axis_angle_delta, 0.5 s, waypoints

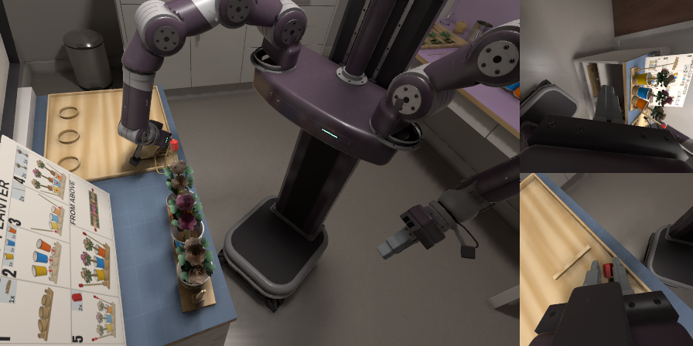R 295 -406 27, -58 -31 -75, -46 89 -1, 25. L 246 327 180, 64 -31 -70, 45 -59 67, 0. Base. Camera 729 242 762, -58 -34 -75, -64 76 15

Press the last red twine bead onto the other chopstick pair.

right position: 0.0 0.1 0.4; gripper: 0.0
left position: 0.0 0.0 0.0
base: 0.0 0.0 0.0
